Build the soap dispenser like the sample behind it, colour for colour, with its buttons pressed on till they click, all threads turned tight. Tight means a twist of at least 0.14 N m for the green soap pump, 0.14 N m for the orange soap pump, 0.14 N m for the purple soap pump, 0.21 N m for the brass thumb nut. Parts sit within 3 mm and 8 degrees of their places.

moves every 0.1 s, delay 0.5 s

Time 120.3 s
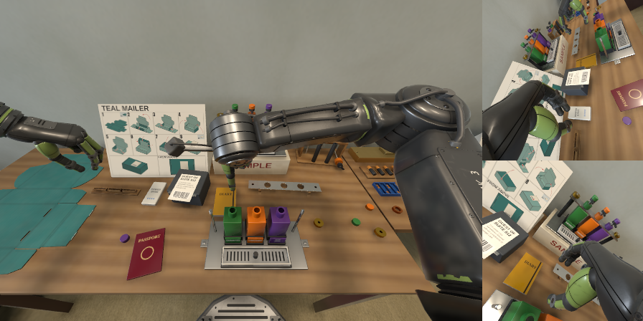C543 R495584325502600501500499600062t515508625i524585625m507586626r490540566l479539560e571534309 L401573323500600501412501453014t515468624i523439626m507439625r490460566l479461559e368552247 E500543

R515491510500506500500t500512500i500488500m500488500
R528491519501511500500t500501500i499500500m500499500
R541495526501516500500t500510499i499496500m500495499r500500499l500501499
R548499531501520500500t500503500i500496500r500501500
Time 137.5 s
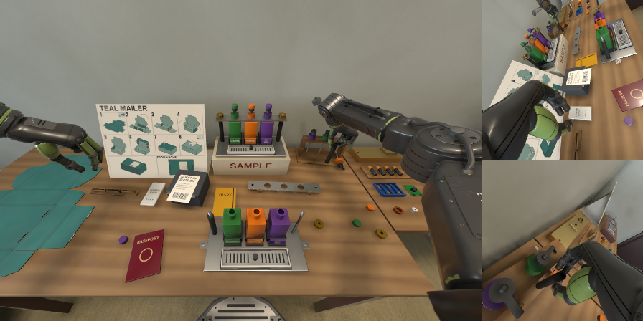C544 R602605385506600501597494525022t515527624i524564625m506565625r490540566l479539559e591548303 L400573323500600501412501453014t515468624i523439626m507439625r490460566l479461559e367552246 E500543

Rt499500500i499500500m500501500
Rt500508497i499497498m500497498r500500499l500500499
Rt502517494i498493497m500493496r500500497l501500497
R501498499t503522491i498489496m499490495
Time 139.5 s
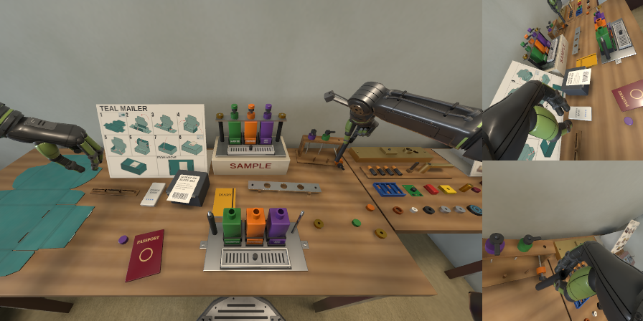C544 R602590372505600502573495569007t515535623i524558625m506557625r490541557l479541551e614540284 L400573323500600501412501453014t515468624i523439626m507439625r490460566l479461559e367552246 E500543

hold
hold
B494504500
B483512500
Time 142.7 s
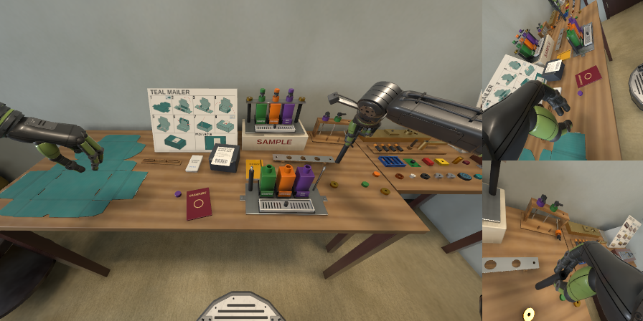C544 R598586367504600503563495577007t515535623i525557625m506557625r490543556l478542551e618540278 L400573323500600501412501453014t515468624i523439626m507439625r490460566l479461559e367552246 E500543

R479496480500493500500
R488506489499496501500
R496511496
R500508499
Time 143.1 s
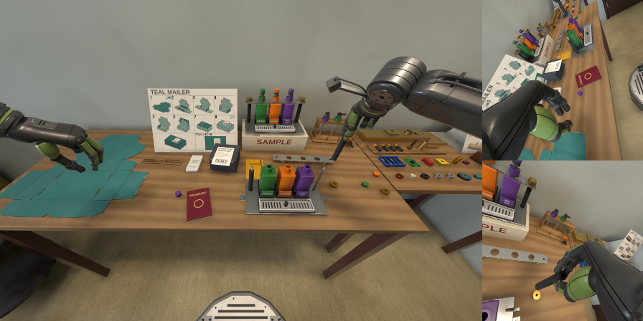C544 R585573356503600504552495585007t515535623i525557625m506557625r490543556l478542551e620534274 L400573323500600501412501453014t515468624i523439626m507439625r490460566l479461559e367552246 E500543

R501502499
hold
hold
R501501499499500499500
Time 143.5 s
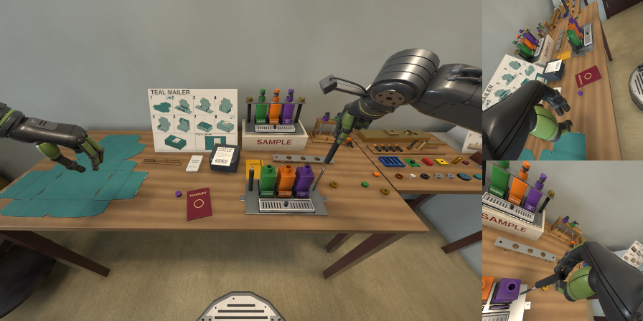C544 R573568346503600505540494591007t515535624i525557625m506557625r490543556l478542551e621533272 L400574323500600501412501453014t515468624i523439626m507439625r490460566l479461559e367552246 E500543

R501503500497500498500
R500503500
hold
R501499498
hold
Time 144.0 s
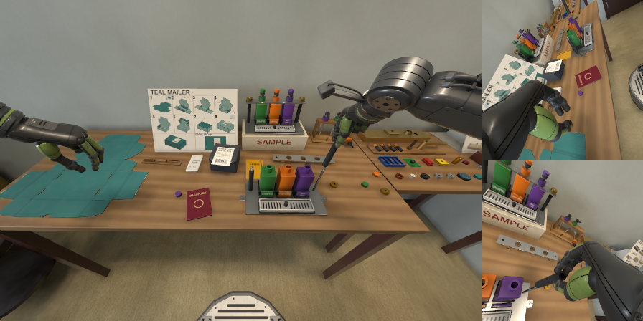C544 R573571346503600504540495592007t515535624i525557625m507557625r490543556l478542551e621534272 L400574323500600501412501453014t515468624i523439626m507439625r490460566l479461559e367552246 E500543

hold
hold
R501501500
R501503500
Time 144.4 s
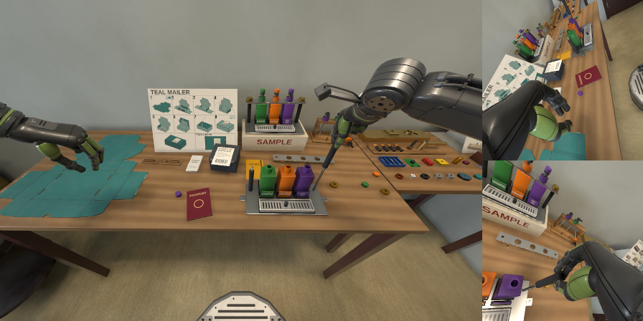C544 R573572346504600502540497592007t515535624i525557625m507557625r490543556l478542551e620534273 L400574323500600501412501453014t515468624i523439626m507439625r490460566l479461559e367552246 E500543

R501506499
R501506499
R501504499
hold
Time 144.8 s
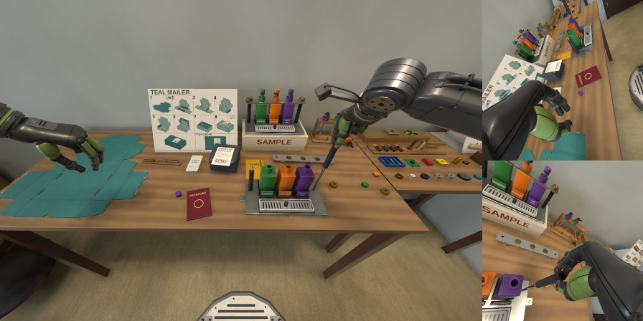C544 R573572346504600502540497592007t515535624i525557625m507557625r490543556l478542551e620534273 L400574323500600501412501453014t515468624i523439626m507439625r490460566l479461559e367552246 E500543

hold
hold
R501504499t503520492i497490496
R501510499
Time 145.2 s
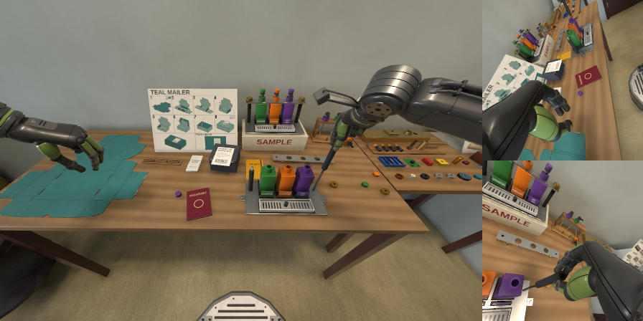C544 R573574346504600502540497592007t515535624i525557625m507557625r490543556l478542551e620535273 L400574323500600501412501453014t515468624i523439626m507439625r490460566l479461559e367552246 E500543

R501514499
R501515499
R500515498
R500515498e500502500
R501515499500500500500
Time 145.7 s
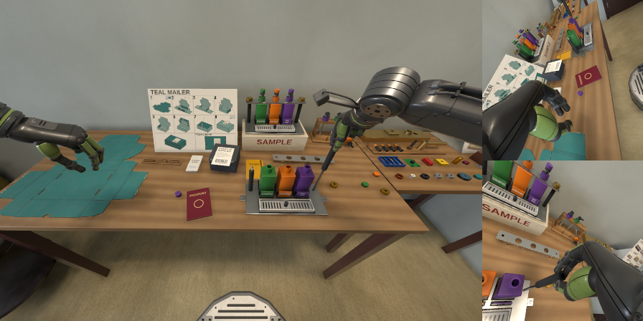C544 R573576346504600502540497592007t515535624i525557625m507557625r490543556l478542551e621535274 L400574323500600501412501453014t515468624i523439626m507439625r490460566l479461559e367552246 E500543

R501514499
R501515499
R501515499
R500516499
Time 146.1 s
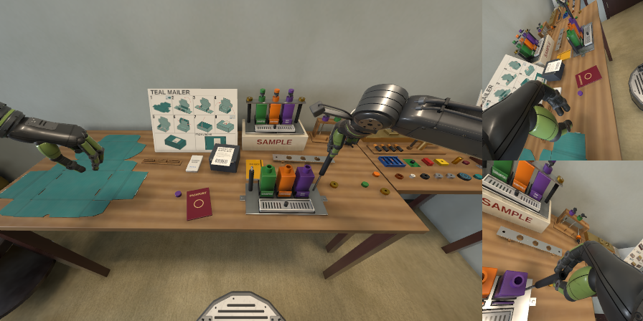C544 R573581346504600502540497592007t516535624i524557625m506557625r490543556l478542551e621538274 L400574323500600501412501453014t515468624i523439626m507439625r490460566l479461559e367552246 E500543

R500515499
R501515498
R501515499
R501515499
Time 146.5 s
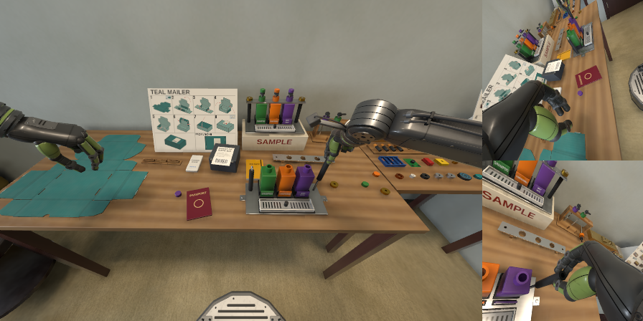C544 R573589346505600501540497592007t516535624i524557625m506557625r490543556l478542551e621540274 L400573323500600501412501453014t515468624i523439626m507439625r490460566l479461559e367552246 E500543

R501515499
R501514499
R500511499
R500506499
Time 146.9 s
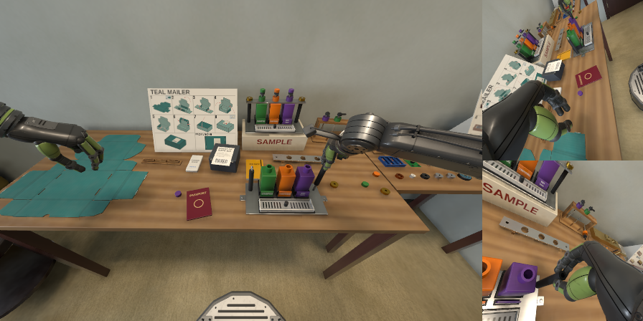C544 R573596346505600501540497592007t516535624i524557625m506557625r490543556l478542551e622542274 L400573323500600501412501453014t515468624i523439626m507439625r490460566l479461559e367552246 E500543

hold
hold
Rt501515495i498492497m499493496
R501499499t500505499i499497499m500497499
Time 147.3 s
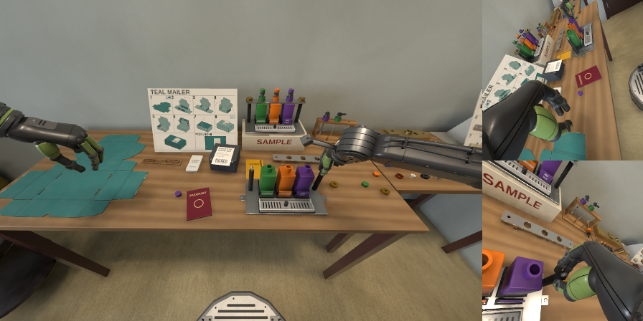C544 R573603346505600501540497592007t516535624i524557625m506557625r490543556l478542551e622545275 L400573323500600501412501453014t515468624i523439626m507439625r490460566l479461559e367552246 E500543

Rt500499500i500501500m500501500
Rt500497500i500503500m500503500
Rt500496500i500505500m500505500
Rt500492500i500510500m500510500r500498504l500499504
Rt500494500i500508500r500499504l500499503
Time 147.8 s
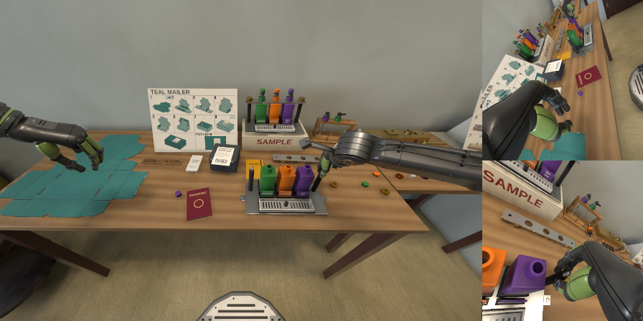C544 R573605346504600501540497592007t516535624i524557625m506557625r490543556l478542551e621546275 L400573323500600501412501453014t515468624i523439626m507439625r490460566l479461559e367552246 E500543

Ri499504500m500505500r500498507l501498505
Rl500500503
Rr500500503l500500503
Rr500500502l500500502
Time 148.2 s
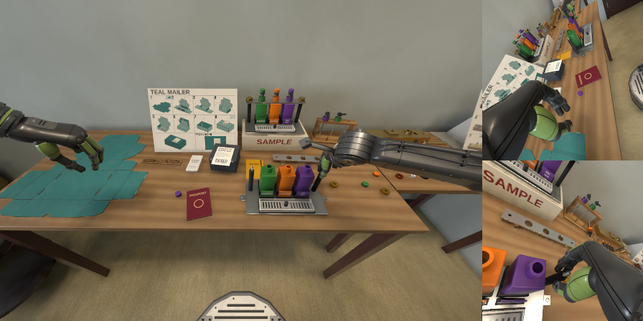C544 R573605346504600501540497592014t516531624i525561625m506561625r490543556l478542551e621546275 L400573323500600501412501453014t515468624i523439626m507439625r490460566l479461559e367552246 E500543

Rr500500502
Rl501500501
Rr500500501l501500501
hold
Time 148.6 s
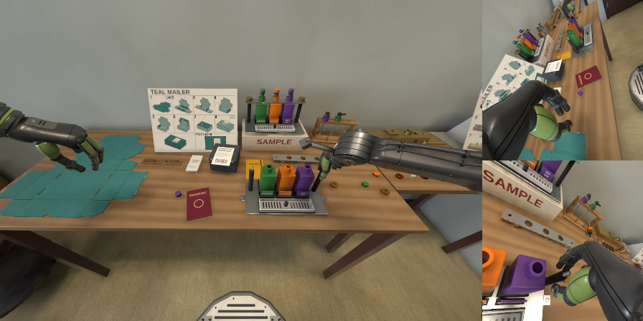C544 R573605346504600501540497592028t515525624i524568625m506569625r490540563l478540556e621546275 L400573323500600501412501453014t515468624i523439626m507439625r490460566l479461559e367552246 E500543

R501498499t500493500i500507500m500507500l500499501
R501491499t500483500i500518500m500517500e500494499
R501482500e499490499
R500473504500499500500i500510500
R501469511500497500500m500503500
R501472527500494501500
R502479542500491501500
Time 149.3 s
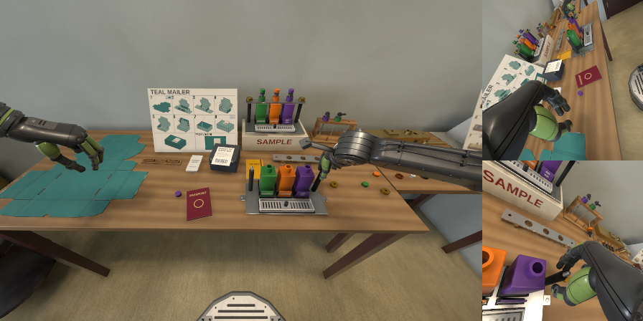C544 R573605346505600501540497592031t515524624i524569625m506570625r490541566l479540559e621546275 L400573323500600501412501453014t515468624i523439626m507439625r490460566l479461559e367552246 E500543

R503488552500488501500e484495520
R503497556501487501500e481499523
R503509554501488501500e479505525
R503522548501490501500
